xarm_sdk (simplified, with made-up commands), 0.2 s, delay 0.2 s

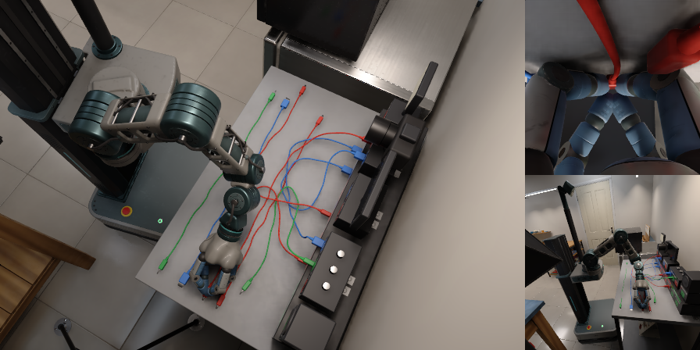R 442 -409 23, -13 -80 -59, 63 -52 58, 6, tips 0 -16 155, 16 0 156, 0 8 152, -8 0 152. Base. Camera 588 -470 1035, -9 37 -93, 96 27 2
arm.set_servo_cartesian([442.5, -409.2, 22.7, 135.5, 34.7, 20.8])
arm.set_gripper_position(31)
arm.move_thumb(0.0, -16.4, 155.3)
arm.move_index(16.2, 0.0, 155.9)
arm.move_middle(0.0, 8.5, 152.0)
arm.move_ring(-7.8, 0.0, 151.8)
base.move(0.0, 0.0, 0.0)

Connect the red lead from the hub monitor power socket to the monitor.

arm.set_servo_cartesian([442.4, -408.2, 29.4, 135.8, 34.7, 21.1])
arm.set_gripper_position(0)
arm.move_thumb(0.0, 13.6, 133.4)
arm.move_index(-27.6, 0.0, 116.0)
arm.move_middle(0.0, -26.3, 119.2)
arm.move_ring(27.0, 0.0, 119.1)
base.move(0.2, 0.0, 0.0)
